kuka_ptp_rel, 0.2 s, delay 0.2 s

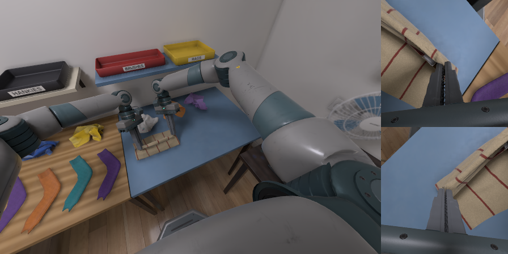R joints 91 18 -116 73 121 -84 -88, 585 -114 74, -46 -1 -89, 62 71 -33, 2. L joints 82 18 -100 75 110 -91 -69, 563 76 67, -47 -1 -88, -72 57 39, 3. Torso joints 708. Base. Head -23 49. Camera 129 -30 650, 60 -25 -76, -38 -92 0

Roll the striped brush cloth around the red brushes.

R: PTP_REL {A1 -2.94, A2 -3.04, A3 0.21, A4 -8.25, A5 1.40, A6 -4.78, A7 -3.88}
R: GRIP(0.0)
L: PTP_REL {A1 -1.39, A2 -2.52, A3 0.01, A4 -6.81, A5 1.56, A6 -3.68, A7 -3.39}
L: GRIP(5.2)
